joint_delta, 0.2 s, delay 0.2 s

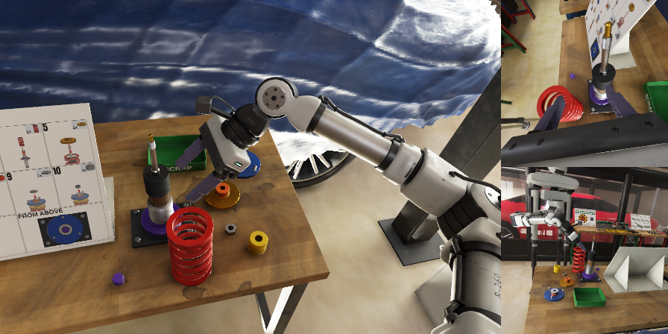R joints 60 82 -81 103 116 -69 131, 747 73 942, 4 70 -72, 100 -5 1, 75. Torso joints 607. Camera 321 185 1446, 60 -34 -73, -40 -91 10

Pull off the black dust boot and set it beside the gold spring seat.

R433443516398514517435497
